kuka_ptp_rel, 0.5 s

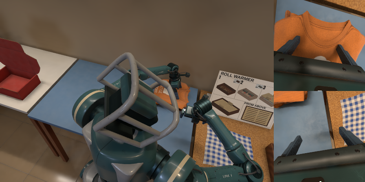R joints 71 40 -62 121 -111 98 49, 435 -117 1003, 32 14 -94, 40 -92 0, 110. L joints 81 9 -90 30 -75 67 -50, 668 89 884, 15 -36 -92, -92 -40 1, 108. Torso joints 389. Base. Camera -206 -237 1808, 53 43 -73, 66 -75 4

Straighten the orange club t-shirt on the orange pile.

R: PTP_REL {A1 0.07, A2 0.04, A3 0.08, A4 0.21, A5 0.08, A6 0.11, A7 0.15}
L: PTP_REL {A1 1.03, A2 0.84, A3 -0.04, A4 1.78, A5 -0.12, A6 0.62, A7 1.22}
L: GRIP(107.4)
